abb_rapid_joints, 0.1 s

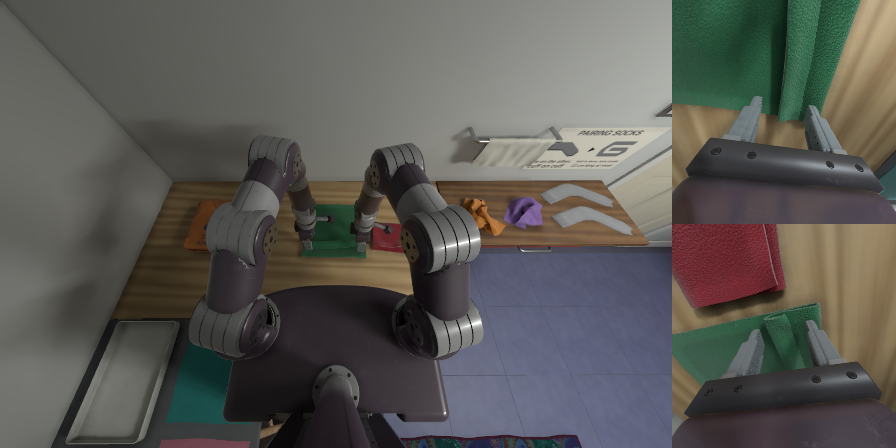R joints -15 43 39 88 -1 14 -69, 394 -99 844, -5 -2 -100, -99 9 5, 60. L joints -14 54 18 99 1 12 98, 402 105 844, -6 1 -100, -100 7 6, 60. Torso joints 796. Base. Head 0 60. Camera 9 1 1657, 50 0 -87, 0 -100 0
T_ROB_R: MoveAbsJ [-15.2,42.9,38.7,87.6,-0.7,13.7,-68.8], vmax, fine, tool0;
T_ROB_R: g_MoveTo 60.0;
T_ROB_L: MoveAbsJ [-13.7,54.2,18.1,99.3,1.3,11.9,98.0], vmax, fine, tool0;
T_ROB_L: g_MoveTo 60.0;
Set_torso [795.7];
Set_base [0.0,0.0,0.0];
Set_head [0.0,60.1];

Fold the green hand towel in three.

T_ROB_R: MoveAbsJ [-15.7,41.3,38.9,88.7,-1.1,13.4,-67.9], vmax, fine, tool0;
T_ROB_R: g_MoveTo 74.0;
T_ROB_L: MoveAbsJ [-14.0,52.7,18.4,100.7,1.2,11.4,98.5], vmax, fine, tool0;
T_ROB_L: g_MoveTo 74.0;
